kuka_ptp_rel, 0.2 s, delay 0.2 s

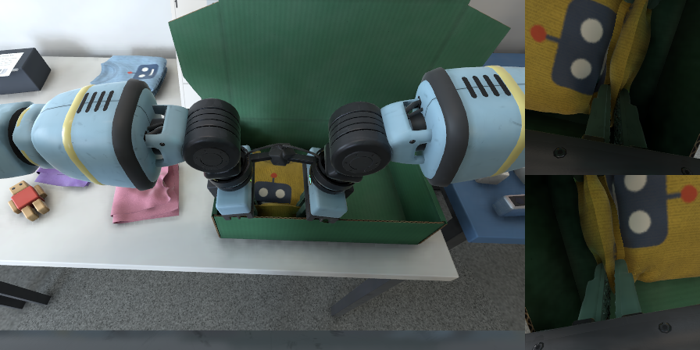R joints 125 33 -110 117 84 -61 -4, 435 -77 815, 5 20 -98, 100 -2 5, 7. L joints 111 25 -93 111 78 -75 -4, 439 22 816, 5 -20 -98, -100 0 -5, 6. Torso joints 365. Base. Head 0 54. Camera 201 0 1256, 58 0 -81, 0 -100 0

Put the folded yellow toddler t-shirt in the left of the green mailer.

R: PTP_REL {A1 0.02, A2 0.00, A3 0.06, A4 -0.06, A5 0.02, A6 0.01, A7 -0.07}
R: GRIP(34.3)
L: PTP_REL {A1 0.06, A2 0.03, A3 0.03, A4 0.19, A5 -0.06, A6 -0.04, A7 0.12}
L: GRIP(34.4)
